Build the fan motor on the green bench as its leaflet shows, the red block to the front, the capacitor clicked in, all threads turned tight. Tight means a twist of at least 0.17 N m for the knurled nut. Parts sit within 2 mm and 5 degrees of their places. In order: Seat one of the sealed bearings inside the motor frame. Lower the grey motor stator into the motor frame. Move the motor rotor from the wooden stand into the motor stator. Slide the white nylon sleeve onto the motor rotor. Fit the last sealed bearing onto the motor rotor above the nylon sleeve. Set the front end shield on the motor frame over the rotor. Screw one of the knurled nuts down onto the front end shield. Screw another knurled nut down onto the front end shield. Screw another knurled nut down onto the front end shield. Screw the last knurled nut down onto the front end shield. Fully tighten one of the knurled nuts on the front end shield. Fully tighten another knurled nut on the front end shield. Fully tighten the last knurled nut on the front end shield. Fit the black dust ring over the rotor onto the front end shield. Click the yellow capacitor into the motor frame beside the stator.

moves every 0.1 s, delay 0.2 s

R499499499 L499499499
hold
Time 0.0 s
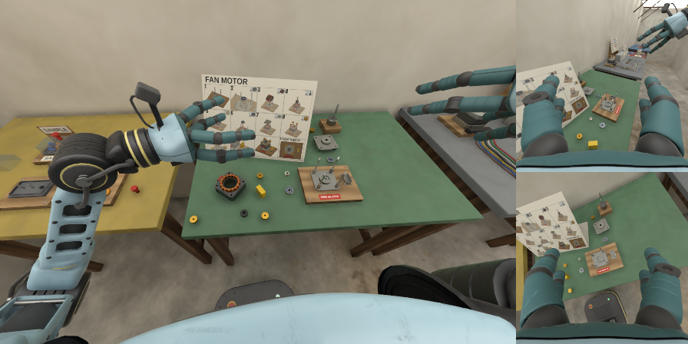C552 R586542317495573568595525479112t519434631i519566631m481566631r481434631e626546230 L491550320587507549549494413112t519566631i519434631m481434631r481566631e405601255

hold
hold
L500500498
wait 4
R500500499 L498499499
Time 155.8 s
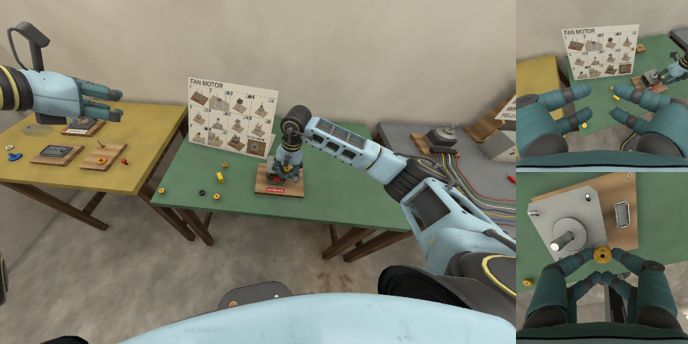C552 R529625349500600500596500473022t518481631i519520631m481507628r481492628e591578304 L428551341535557574590500457024t519520609i519480609m481480609r481520609e388579256

R513499503500420500500t500500499m500503501r500496500
R512500506500419500500t500501500m500509502r500493502
R510499508500418500500t500500501m500510502r500492503
R508500509500418500500t500499501m500509502r500492503
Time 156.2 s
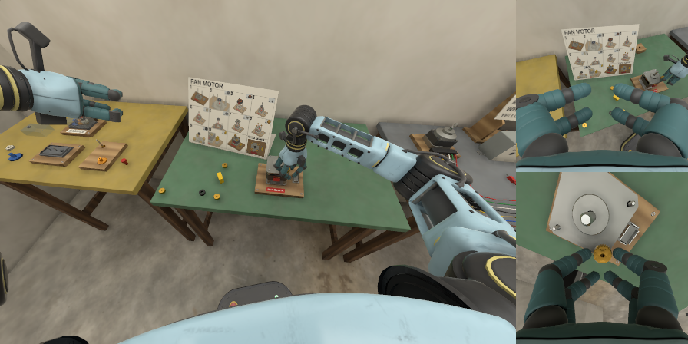C552 R533625349500600500587500550027t518479630i519522631m481511629r481488628e594575304 L428551341535557574590500457024t519520609i519480609m481480609r481520609e388579256

R505499511500419500500t500504500i500495500m500502501r500498502
R503500511499425500500t500508497i500487496m500488497r500510497
R501499509500437500500t500504500i500495500m500498501r500502501
R501499503500472500500t500508497i500488496m500489496r500512496
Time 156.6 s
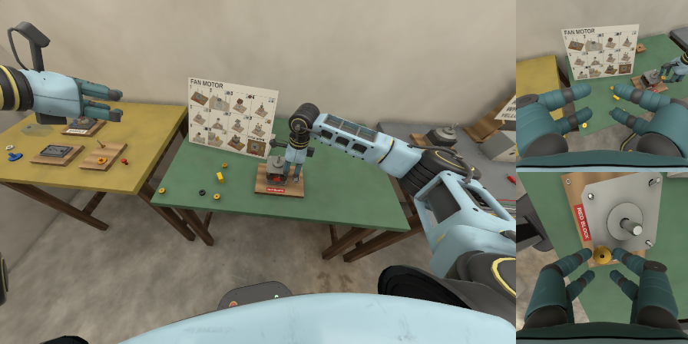C552 R535625353500600500518500598024t518480631i519521631m481519631r481481631e595572305 L428551341535557574590500457024t519520609i519480609m481480609r481520609e388579256

R501499497500510500500t500516494i500477490m500482491r500519491
R501499492500544500500t500517492i500475488m500480489r500521489e501507497
R499499489500565500500t500515494i500478490m500488494r500512494e501510496
R497499488501575500500t500512496i500482493m500494498r500506498e500511496
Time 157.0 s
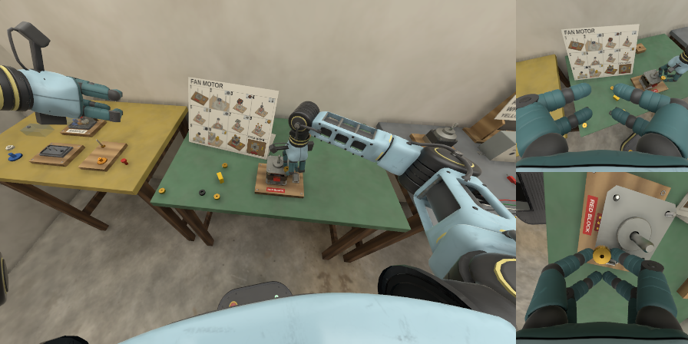C552 R535625353500600500498500600019t519483630i519518631m481506626r481495627e595571305 L428551341535557574590500457024t519520609i519480609m481480609r481520609e389579256

R495499488500580500500t500510497i500484494m500496499r500504499
R493499489500581500500t500509497i500486495m500498499r500502499
R491499491500582500500t500508498i500488496m500499500r500501500
R489499493500582500500t500506499i500490497m500502501r500499501
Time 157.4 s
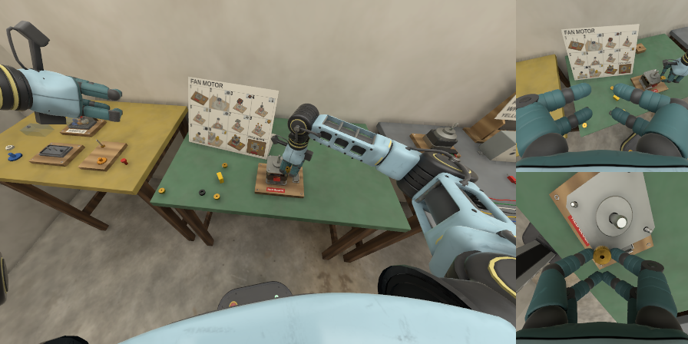C552 R533625350500600500572500569019t519482630i519518631m481507627r481494627e595574304 L428551341535557574590500457024t519520609i519480609m481480609r481520609e388579256

R488499495501581500500i500492497m500503501r500497501
R488499497501576500500t500504499i500493498m500504501r500496501
R490499499500564500500t500503499i500495499m500503501r500497501
R495499499500529500500t500501500i500498500m500499500r500501500
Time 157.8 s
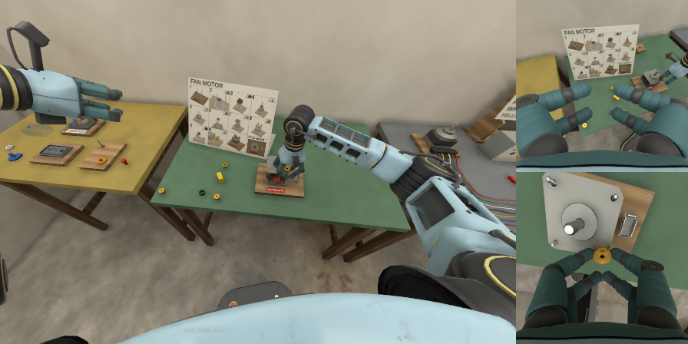C552 R530625349500600500600500500020t519482631i519519631m481509628r481492628e593576304 L428551341535557574590500457024t519520609i519480609m481480609r481520609e388579256

R502499497500490500500t500499500i500501500m500499500r500501500
R507500497500456500500t500497500i500503500m500501500r500499500
R511500498500435500500t500495500i500504500m500504500r500496500
R513500501500424500500t500496500
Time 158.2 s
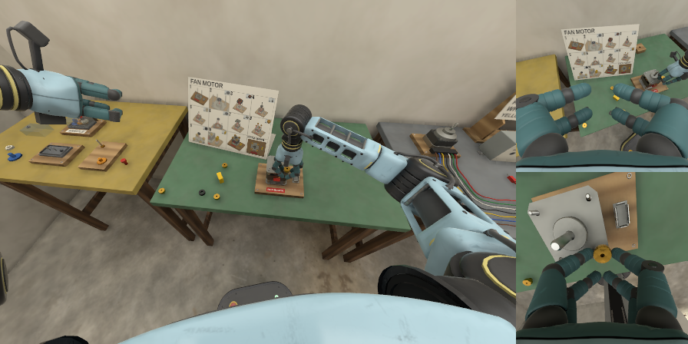C552 R529625349500600500596500473023t519481631i519520632m481509628r481491629e591578305 L428551341535557574590500457024t519520609i519480609m481480609r481520609e388579256

R513499503500420500500t500499500i500501500m500506501r500493501
R512499505499419500500m500507502r500492502
R510499508500418500500m500507502r500492502
R508500510499418500500m500506502
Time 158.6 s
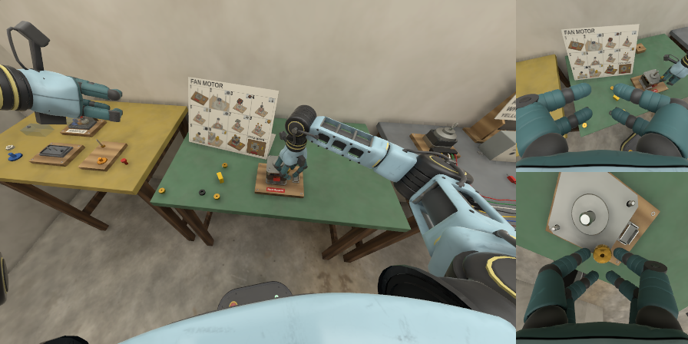C552 R533625349500600500587499549030t519477631i519523632m481514629r481486629e594575304 L428551341535557574590500457024t519520609i519480609m481480609r481520609e388579256

R505499511500419501500m500504501r500496501
R503499510500428500500m500503501
R501499508500441500500
R500500505500461500500
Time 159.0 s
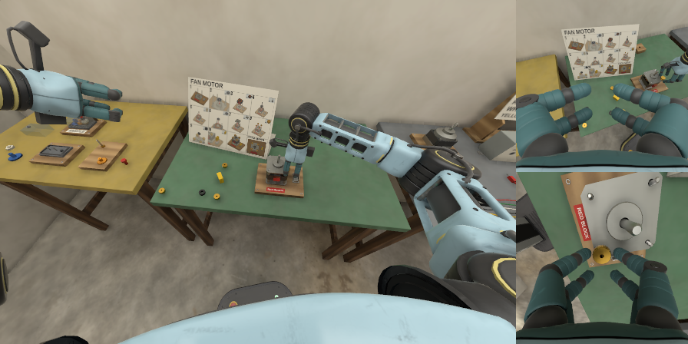C552 R535625353500600500518500598029t519478631i519523632m481520631r481480631e595571305 L428551341535557574590500457024t519520609i519480609m481480609r481520609e388579256

Rm500501500r500499500
R500499500500491500500
hold
Ri500500499
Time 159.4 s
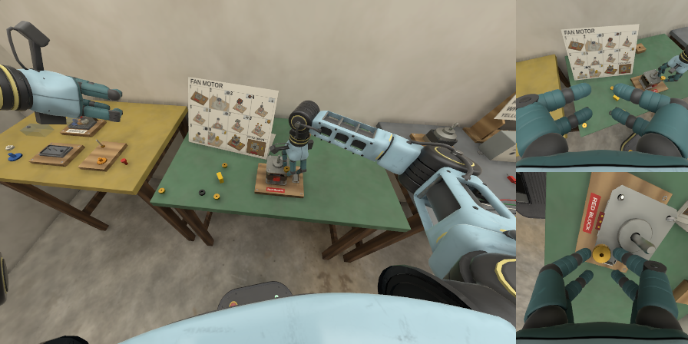C552 R535625355500600500476500597028t519478631i519522631m481522631r481478631e594570306 L428551341535557574590500457024t519520609i519480609m481480609r481520609e388579256

hold
Rt500505500i500495500m500495500r500505500
Rt500508497i500487496m500487496r500512496
R499500498500504500500t500519492i500470487m500471487r500529487
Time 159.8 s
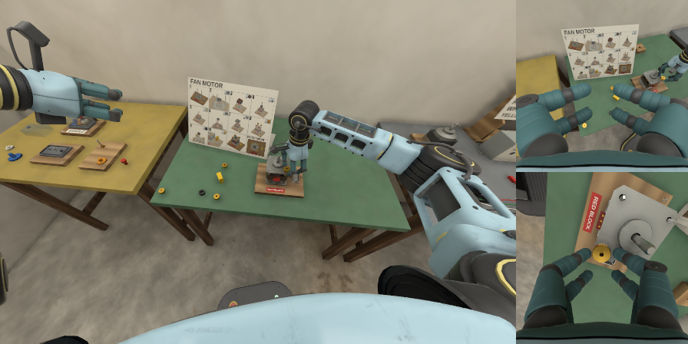C552 R535625355500600500475500597028t519478631i519522631m481522631r481478631e594570306 L428551341535557574590500457024t519520609i519480609m481480609r481520609e388579256

R500500496500517500500t500522490i500468483m500469483r500531483
R500500494500533500500t500514494i500478490m500485493r500515493
R500499491500551500500t500512496i500481492m500494498r500506498e502509495
R498499488500566500500t500511496i500482492m500495498r500504498
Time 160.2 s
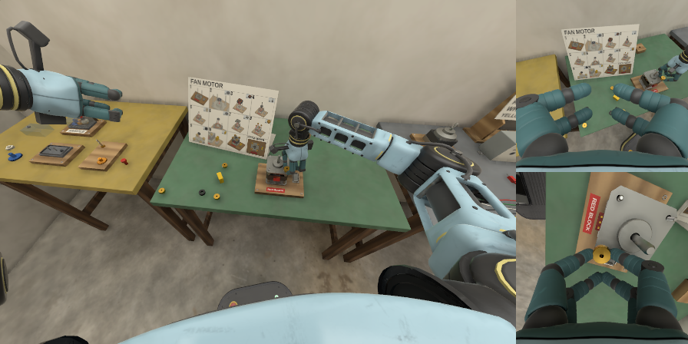C552 R535625354500600500483500599018t518483630i519517630m481505626r481495625e594570306 L428551341535557574590500457024t519520609i519480609m481480609r481520609e388579256

R496499487501575500500t500512496i500480492m500494497r500506497
R493499488501580500500t500513495i500479491m500493496r500507496
R491499489501581500500t500512496i500480492m500493497r500507497
R489499491500582501500t500511496i500481492m500494497r500506497
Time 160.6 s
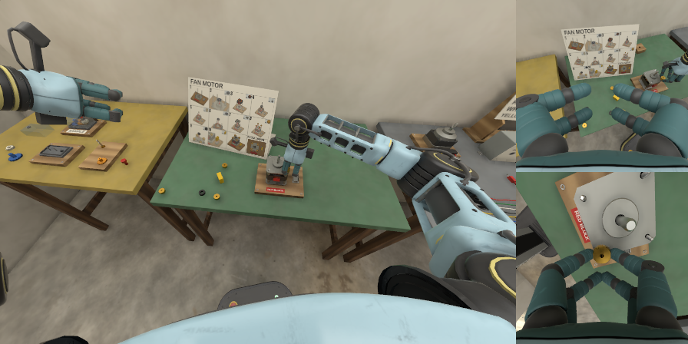C552 R534625351500600500549500587019t518483630i519518630m481506626r481494626e595573304 L428551341535557574590500457024t519520609i519480609m481480609r481520609e388579256

R488499494500582501500m500495498r500505498
R487499497500581500500t501510497i500482493m500496498r500504498
R488499499500574500500
R490499500500560500500t500507498i500487495m500497499r500503499
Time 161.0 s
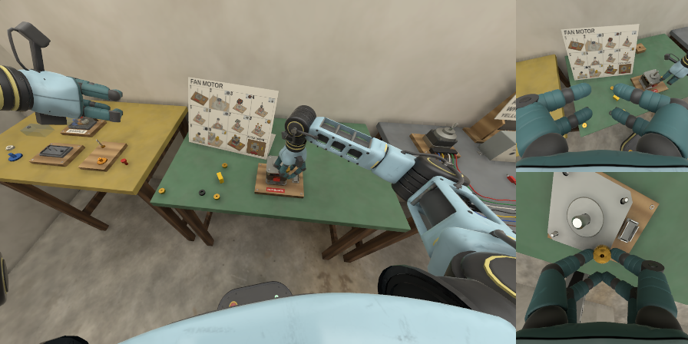C552 R531625349500600500598500518019t518483630i519518630m481506626r481494626e593576304 L428551341535557574590500457024t519520609i519480609m481480609r481520609e388579256

R495499499500525500500t500503499i500495499m500499500r500501500
R501499498500488500500t499499500i500501500m500501500r500499500
R507499497500454500500t500497500i500503500m500503500r500497500
R511500498500434500500
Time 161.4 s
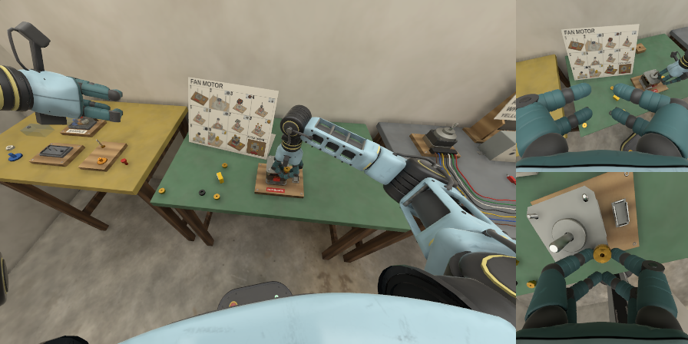C552 R529625349500600500594500467021t518482630i519520631m481507627r481493627e591578305 L428551341535557574590500457024t519520609i519480609m481480609r481520609e388579256

R513500500500424500500t500498500
R513500504500420500500t500501500
R512500506500419500500t500501500
R510499508500418501500i500499500m500505501r500496501
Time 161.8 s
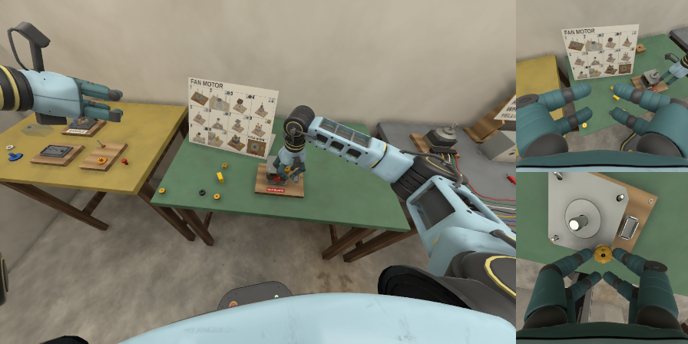C552 R531625349500600500596500529026t518480630i519522631m481509627r481491627e593576305 L428551341535557574590500457024t519520609i519480609m481480609r481520609e388579256

R508499509500418500500t500499500m500508502r500493502
R506499511500419500500t500502501i500496500m500507504r500493504
R503499511500424500500t500506498i500490497m500495500r500504500
R501499509500437500500t500517494i500474489m500477491r500522491
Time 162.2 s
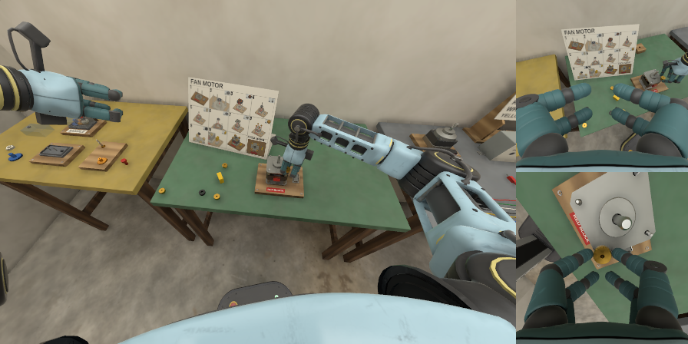C552 R534625352500600500539500592025t518480630i519521631m481514628r481487628e595572305 L428551341535557574590500457024t519520609i519480609m481480609r481520609e388579256

R501499503500472500500t500526486i500462477m500464477r500536477
R501499497500510500500t500523488i500466480m500473482r500527482
R501499492500544500500t500520491i500471485m500480488r500519489
R499499489500565500500t500516494i500475489m500485493r500515493e501510496
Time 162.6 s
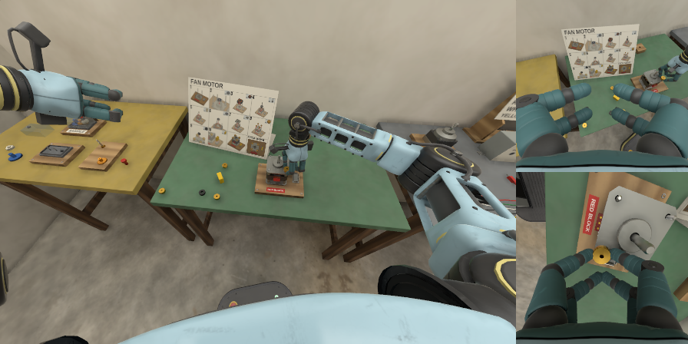C552 R535625354500600500482500598018t518483630i519517630m481505626r481495626e594570306 L428551341535557574590500457024t519520609i519480609m481480609r481520609e389579256

R497499488500576500500t500514495i500478490m500488494r500512494
R494499488500580500500t500513496i500481492m500490496r500510496
R492499489500581500500t500511497i500483494m500493497r500507497
R490499491501582500500t500509497i500486495m500495498r500504498
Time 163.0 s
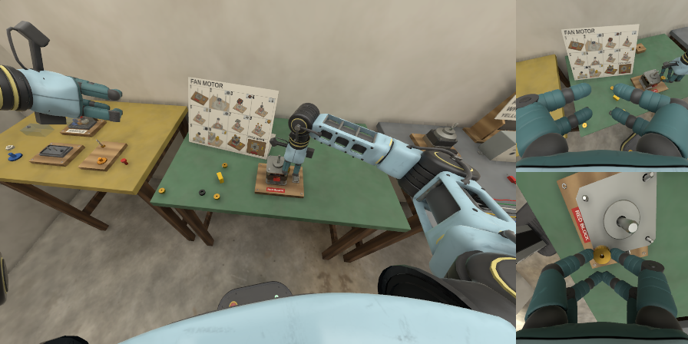C552 R534625351500600500546500589019t518483630i519518630m481505627r481495627e595572305 L428551341535557574590500457024t519520609i519480609m481480609r481520609e388579256

R488499493500582500500t501507498i500489496m500498499r500502499
R488499496500581500500t501505498i500492497m500501500r500499500
R488499498500576500500t500503499i500494498m500503501r500497501
R490499499501563500500t500502500i500496499
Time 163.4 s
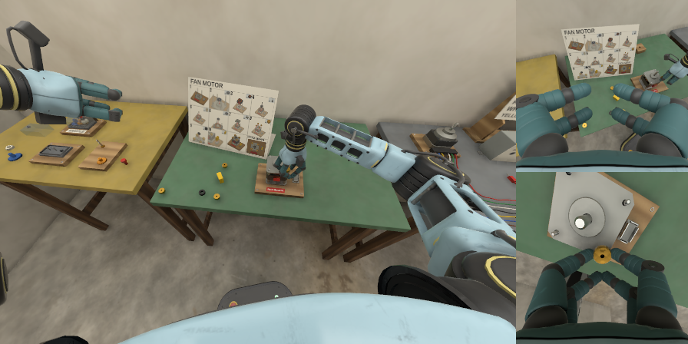C552 R531625349500600500598500521020t518483630i519519631m481506628r481493628e593575304 L428551341535557574590500457024t519520609i519480609m481480609r481520609e388579256

R495500499501528500500t500501500i500498500m500499500r500500501
R501499497500490500500t500499500i500501500m500499500r500501500
R507499497500456500500t500497500i500503500m500502500r500499500
R511499498500435500500t500496500i500503500m500504500r500497500
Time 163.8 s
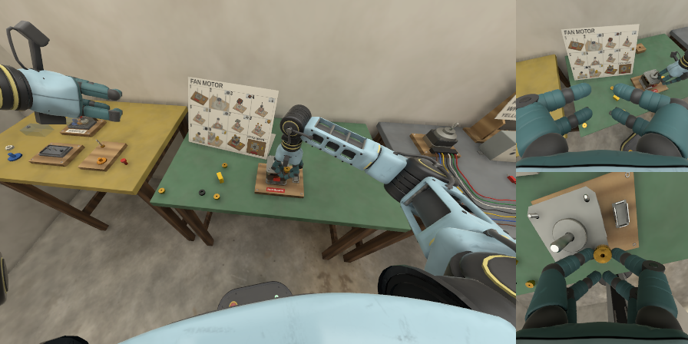C552 R529625349500600500594500465022t519482631i519520631m481508628r481491629e591578305 L428551341535557574590500457024t519520609i519480609m481480609r481520609e388579256

R513500501500425500500
R513500503500420500500t500499500m500505500r500494500
R512500506499419500500i500499500m500508502r500492502
R510499508499418500500i500499500m500509502r500491502
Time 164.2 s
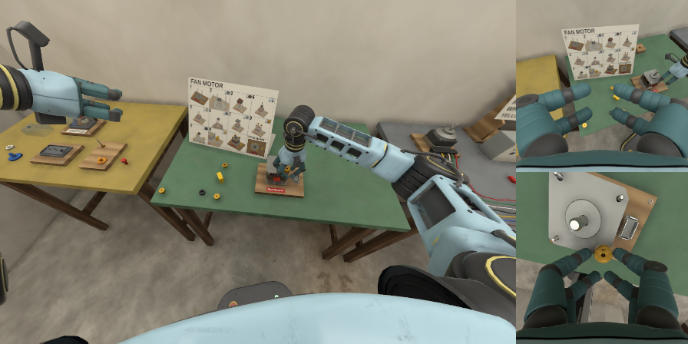C552 R531625349500600500596499529028t519478631i519523631m481511628r481489629e593575305 L428551341535557574590500457024t519520609i519480609m481480609r481520609e388579256

R508499509499418500500m500508502r500492502
R506499511500419500500t500504500i500495500m500501501r500499501
R503499511500424501500t500507498i500488496m500490497r500511497
R501499509500437500500t500504501i500496500m500498501r500502501
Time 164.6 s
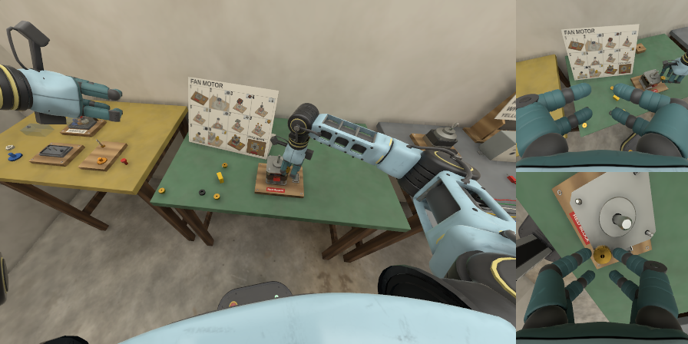C552 R534625352500600500539500592027t519479631i519522631m481519630r481481630e595572305 L428551341535557574590500457024t519520609i519480609m481480609r481520609e388579256

R501499504500472500500t500509497i500485494m500487495r500513495
R501499497500510500500t500518492i500473487m500478489r500522489
R501500492500544500500t500520490i500471485m500476486r500524486
R500500489501565500500t500514494i500478490m500489494r500511494e502510495
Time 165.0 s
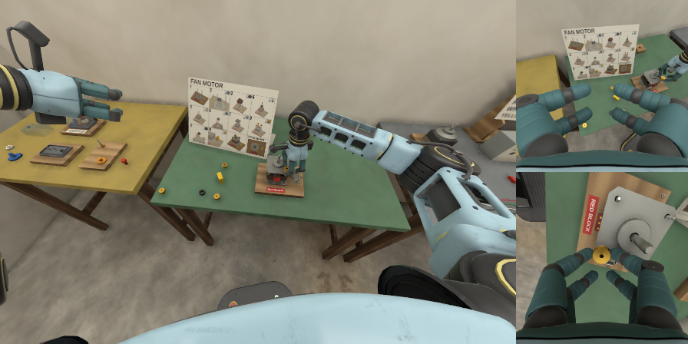C552 R535625354500600500486500599019t519482631i519517630m481507627r481493627e594570306 L428551341535557574590500457024t519520609i519480609m481480609r481520609e389579256

R498499488501575500500t500511496i500481492m500495497r500506497
R495499488500580500500t500509497i500483494m500496499r500504499
R492499489500581500500i500484494m500497499r500503499
R490499490500582500500t500509497
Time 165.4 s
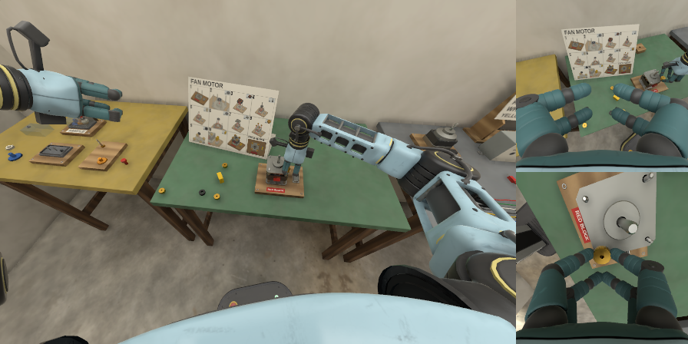C552 R534625351500600500546500589019t519483630i519517630m481506626r481494626e595572305 L428551341535557574590500457024t519520609i519480609m481480609r481520609e389579256

R489499492500582500500t500508497i500485494m500497499r500503499
R488499495501581500500i500486495m500498499r500501499
R488499497501576500500t500507497i500487495m500499499
R490499499501564500500t500505499i500490497m500499500r500501500
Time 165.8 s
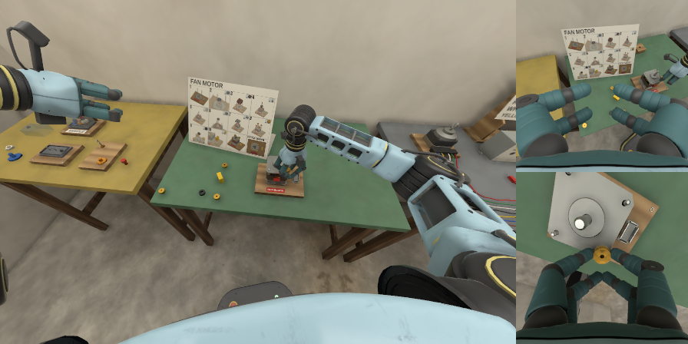C552 R531625349500600500598500521019t519483630i519518631m481507627r481494627e593575304 L428551341535557574590500457024t519520609i519480609m481480609r481520609e388579256

R495499498500529501500t500502500i500497499m500499500r500501500
R501499497500490501500t500499500i500501500m500501500r500499500
R506499496500455500500t500497500i500503500m500503500r500497500
R510499497500434500500i500503500
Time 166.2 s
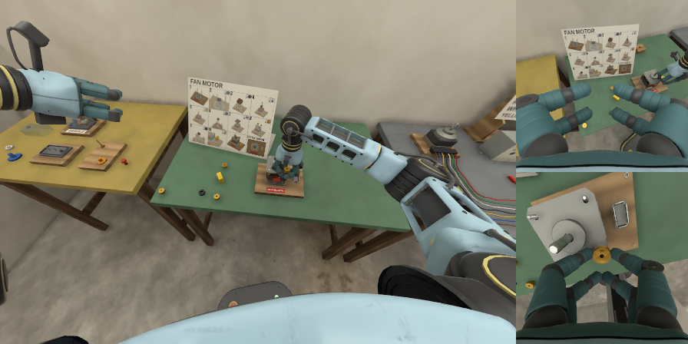C552 R529625349500600500593500464021t519481631i519518631m481507627r481493627e591578304 L428551340535557574590500457024t519520609i519480609m481480609r481520609e388579256

R512500500500424500500
R512500504499420500500t500501500
R512500506499419500500m500501500
R510499509500418500500
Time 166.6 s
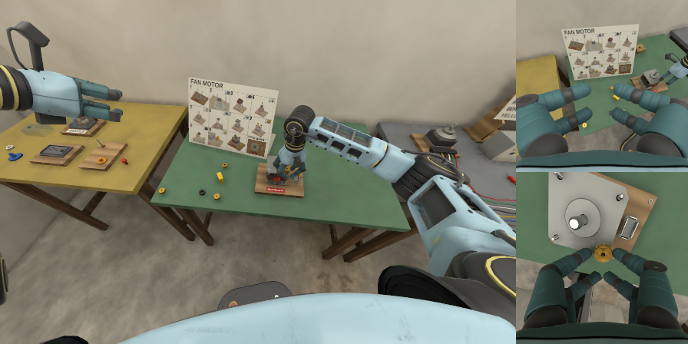C552 R532625349500600500596500529027t519479631i519522631m481510627r481490627e593575305 L428551341535557574590500457024t519520609i519480609m481480609r481520609e388579256

R508499509500418500500t500499500m500507502r500493502
R506499511500420500500m500509503r500491503
R503499510500428500500m500509503r500490503
R501499508500441500500t500499500m500507502r500493502
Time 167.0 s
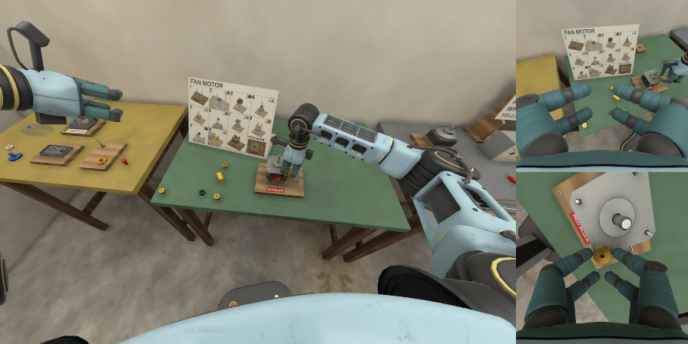C552 R535625352500600500529500596026t519479630i519522631m481514628r481486629e595571305 L428551341535557574590500457024t519520609i519480609m481480609r481520609e388579256

R500499505500460500500r500495501
Rm500503501r500497501
hold
R499500499
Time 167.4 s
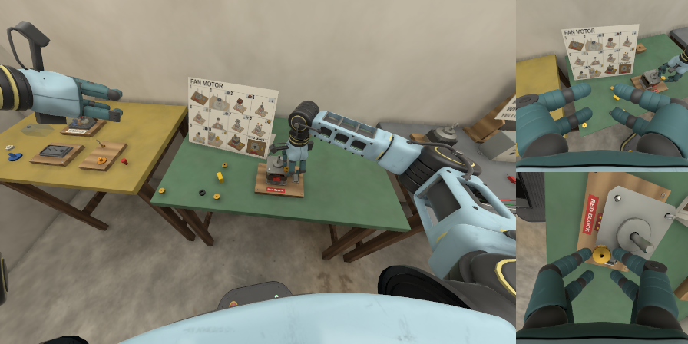C552 R535625355500600500477500597027t519478631i519522631m481521630r481479631e594570306 L428551341535557574590500457024t519520609i519480609m481480609r481520609e388579256

hold
hold
Rt499504501i500497501m500496500r500505500
R501500499500504500500i500497501
R501500497500517500500t500502500i500499500m500498500r500502500
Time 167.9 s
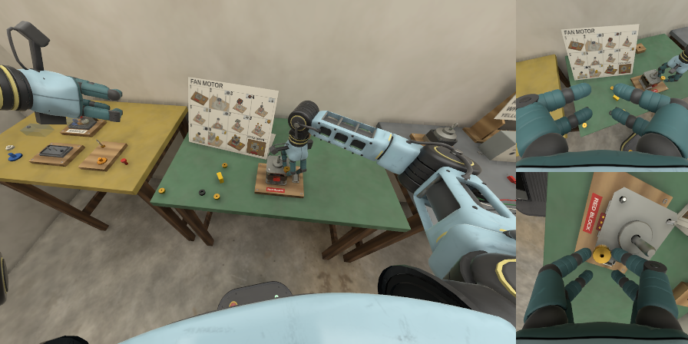C552 R535625355500600500475500597026t519478631i519521631m481522631r481478631e594570306 L428551341535557574590500457024t519520609i519480609m481480609r481520609e388579256

R502500494500533500500t500507497i500489496m500489496r500511496
R501500491500551500500t500514494i500477490m500478491r500521491
R499499489500566500500t500517493i500474488m500475488r500525488e502510495
R496499488501575500500m500483491r500517491
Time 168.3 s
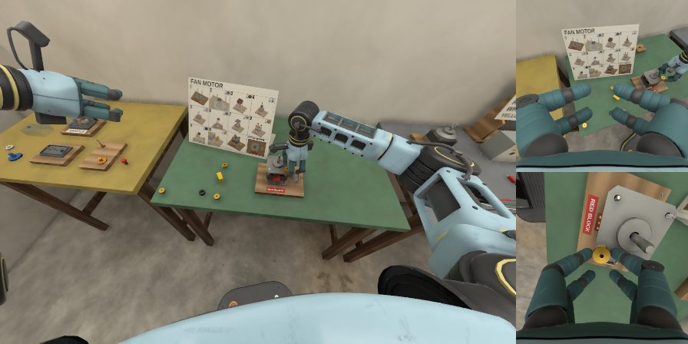C552 R535625354500600500495500600020t519482631i519518631m481515630r481485630e595570306 L428551341535557574590500457024t519520609i519480609m481480609r481520609e388579256

R494499488501580500500t500515494i500477490m500490495r500511495
R492499489501581500500t500513495i500480492m500493497r500508497
R490499491500582501500t500512496i500482493m500495498r500506498
R488499493500582501500t500510497i500483494m500496499r500504499
